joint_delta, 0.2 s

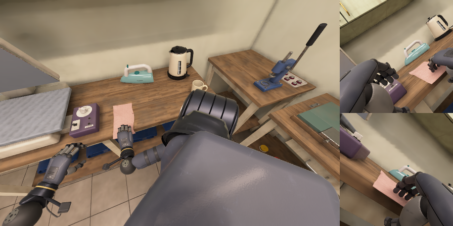R joints 1 18 -47 98 -69 -91 95, 465 -233 -11, 50 -50 -70, 50 -50 71, 51, tips 15 15 124, 21 81 125, 4 81 125, -13 80 122, -28 82 109. L joints 51 37 -82 96 -24 10 79, 507 -43 91, 23 -63 -74, -25 70 -67, 60, tips 15 -9 124, 21 -84 125, 4 -84 125, -12 -85 121, -28 -87 109. Torso joints 675. Camera 81 -67 618, 25 -54 -80, -91 -42 0

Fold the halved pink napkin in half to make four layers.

R499500501510502497492497t500500500i500497499m500498500r500500500l500501500 L500500500500500500500501t500500500i500499500m500500500r500500500l500500500
